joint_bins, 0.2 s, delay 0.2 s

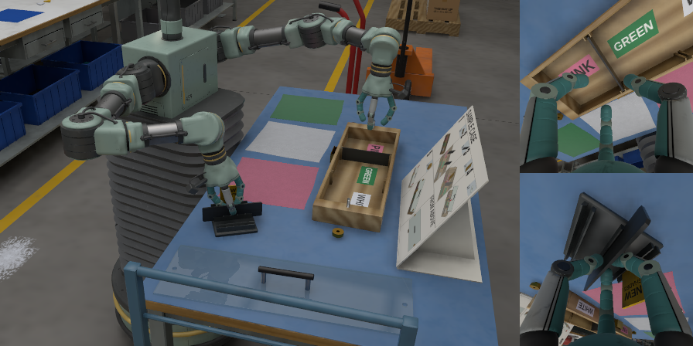R joints 98 74 -98 122 -117 88 73, 429 -340 45, 19 16 -97, -63 77 0, 13, tips 0 -14 147, 13 7 147, -12 8 147. L joints 107 11 -109 42 -103 114 -91, 647 139 150, -3 -3 -100, 13 -99 2, 55, tips 0 35 146, 31 -18 146, -30 -18 146. Torso joints 265. Base. Camera 1043 -1383 831, -40 78 -49, 89 46 1

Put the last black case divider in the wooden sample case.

128 128 128 128 128 128 128 0 128 128 128 126 127 128 128 128 128 128 128 128 128 128 128 128 98 128 128 128 128 128 128 128 128 128 128 128 128 128
